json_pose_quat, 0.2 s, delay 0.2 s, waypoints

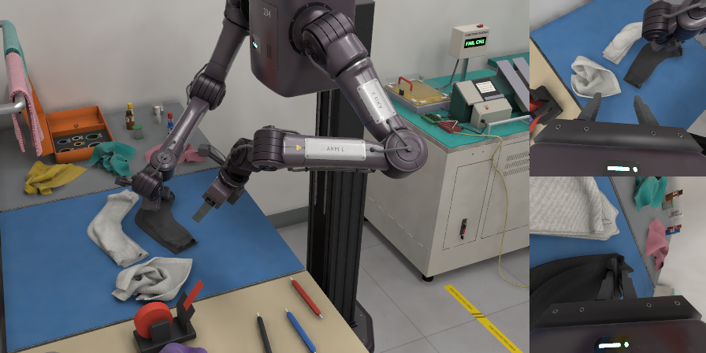R 410 -167 811, -28 -73 -63, -39 -51 77, 14. L 380 192 964, 41 -41 -81, -71 -71 0, 59. Base. Camera 734 1334 1744, -36 -79 -50, -91 41 -1
{"right": {"position": [0.410, -0.167, 0.811], "rotation": [0.430, 0.868, -0.244, -0.041], "gripper": 0.014}, "left": {"position": [0.380, 0.192, 0.964], "rotation": [0.115, 0.880, -0.364, 0.282], "gripper": 0.059}, "base": [0.000, 0.000, 0.000]}

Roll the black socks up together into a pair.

{"right": {"position": [0.410, -0.168, 0.812], "rotation": [0.424, 0.870, -0.247, -0.041], "gripper": 0.022}, "left": {"rotation": [0.114, 0.882, -0.361, 0.281]}}
